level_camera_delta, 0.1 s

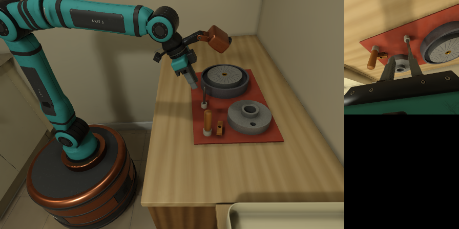R 40 421 616, 39 92 -6, 15 1 99, 32. Camera 567, -6 68 73, 100 9 0

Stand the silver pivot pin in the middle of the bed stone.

R527524521500502497500
